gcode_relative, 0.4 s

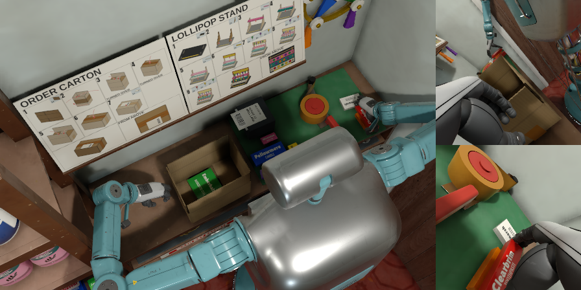R 331 -498 49, -4 -17 -98, 100 -5 -3, 96, tips 15 -19 120, 20 112 121, 4 110 125. L 335 338 212, 0 -7 -100, -3 100 -7, 24, tips 15 -27 124, 21 -66 125, 4 -66 125. Base. Camera -220 329 1648, 40 -16 -90, -46 -89 -5

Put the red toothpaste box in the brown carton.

T1 G91 G1 X0.1 Y-0.8 Z-11.4
T1 M100 (thumb) -1.1 -2.8 -0.5
T1 M100 (index) -0.8 -0.7 0.2
